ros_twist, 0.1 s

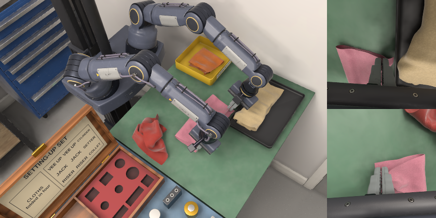R 582 -126 25, -31 -7 -95, -95 11 31, 2. L 593 112 24, -33 -22 -92, 94 -16 -30, 2. Camera 889 -548 1091, -41 38 -83, 78 62 -10

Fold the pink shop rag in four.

right_twist: {linear: {x: 0.003, y: -0.003, z: 0.003}, angular: {x: 0.00, y: 0.00, z: 0.00}}
right_gripper: {position: 0.017}
left_twist: {linear: {x: 0.000, y: 0.000, z: 0.000}, angular: {x: 0.00, y: 0.00, z: 0.00}}
left_gripper: {position: 0.012}
